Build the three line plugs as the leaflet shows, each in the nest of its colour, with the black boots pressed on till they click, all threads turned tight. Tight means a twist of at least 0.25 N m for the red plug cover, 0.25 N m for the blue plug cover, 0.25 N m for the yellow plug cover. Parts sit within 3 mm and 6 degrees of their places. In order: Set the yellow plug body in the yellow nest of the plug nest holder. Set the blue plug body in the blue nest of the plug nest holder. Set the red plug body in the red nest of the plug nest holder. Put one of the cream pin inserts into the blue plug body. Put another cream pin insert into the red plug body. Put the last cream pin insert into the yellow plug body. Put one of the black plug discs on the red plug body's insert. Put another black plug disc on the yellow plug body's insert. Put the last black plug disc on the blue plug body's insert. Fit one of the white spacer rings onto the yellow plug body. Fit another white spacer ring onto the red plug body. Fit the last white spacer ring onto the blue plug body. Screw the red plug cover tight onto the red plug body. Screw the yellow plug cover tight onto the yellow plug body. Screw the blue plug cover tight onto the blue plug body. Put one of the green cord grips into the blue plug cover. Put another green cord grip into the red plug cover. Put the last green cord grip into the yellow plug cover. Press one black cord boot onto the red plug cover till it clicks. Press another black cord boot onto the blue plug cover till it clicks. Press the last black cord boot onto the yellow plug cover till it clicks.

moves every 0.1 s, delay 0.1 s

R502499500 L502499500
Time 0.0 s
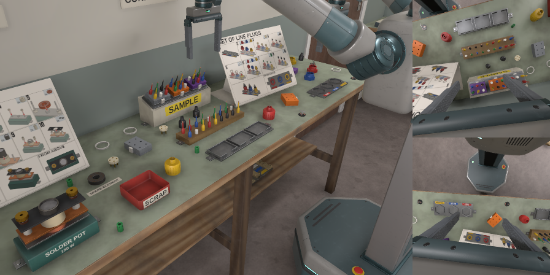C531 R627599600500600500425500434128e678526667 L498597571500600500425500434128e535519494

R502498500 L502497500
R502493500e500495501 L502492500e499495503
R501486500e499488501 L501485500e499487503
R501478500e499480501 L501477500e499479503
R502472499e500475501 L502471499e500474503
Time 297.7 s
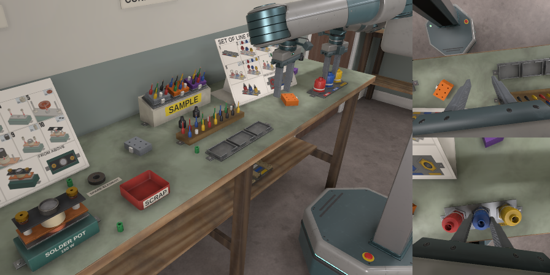C531 R649648639500600500591500541049e713592694 L574630555500600500433500426062e542548478

R501500500500552500500
R501500500500531500500
R501500500500515500511
hold
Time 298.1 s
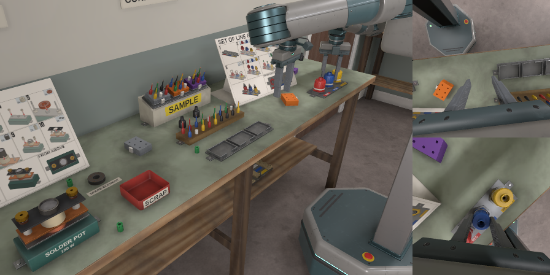C531 R649648640500600500598500482049e714595692 L574630555500600500433500426062e542548478

hold
hold
R501499499500491500500
R501499499500475500500
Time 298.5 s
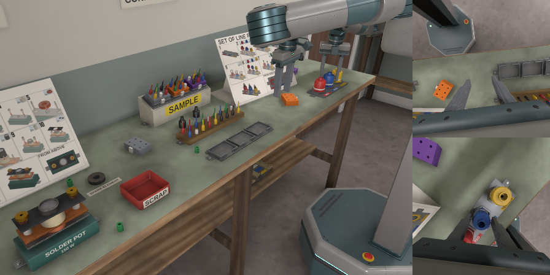C531 R649648640500600500597500474060e714595692 L574630555500600500433500426062e542548478

R501499500500456500500
R501499500500439500500e492476513
R501499500500429500500
R501499500500423500500
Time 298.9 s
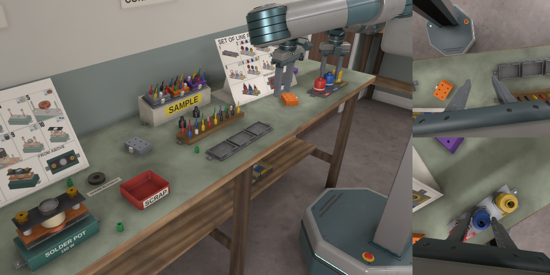C531 R649648639500600500600500505060e712592694 L574630555500600500433500426062e542548478

R501499500500421500500e491471514
R502499500499420500500
R502499500499420500500
R501499500499420500500e490472511
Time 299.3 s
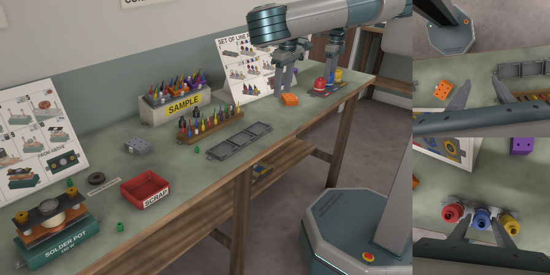C531 R649648639500600501553499585060e709582698 L574630555500600500433500426062e542548478

R501499500500420500500
R501499500500420500500
R501499500500420500500e488472508
R501499500500420500500
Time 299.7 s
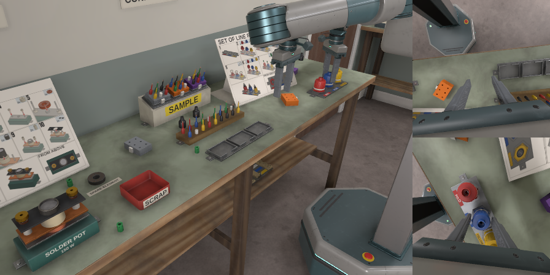C531 R649648639500600501478500598060e706574701 L574630555500600500433500426062e542548478

R501499500500420500500
R502499500500420499500e486472505
R502499500500420499500
R501499500500420499500
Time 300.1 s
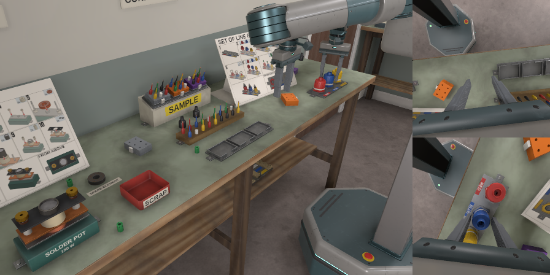C531 R649648640500600501406499533060e702565703 L574630555500600500433500426062e542548478

R501499500499420499500e485470503
R501499500499420499500
R501499500500420500500
R501499500500420500500e483470500
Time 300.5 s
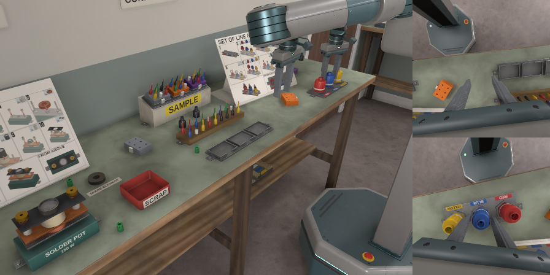C531 R649648639500600500410500457060e697556704 L574630555500600500433500426062e542548478

R501499500500420500500
R501499500500420500500
R501499500500425500500
R501499500500433500500e483473496
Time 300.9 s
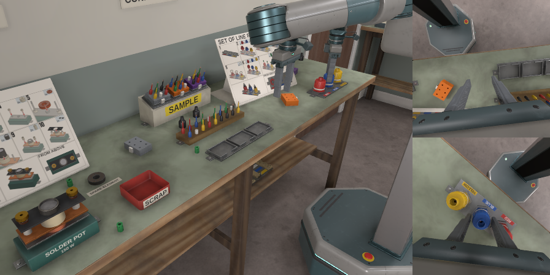C531 R649648639500600500488500401060e691547704 L574630555500600500433500426062e542548478

R502499500500449500500
R502499500500469499500
hold
R501499500500495500500
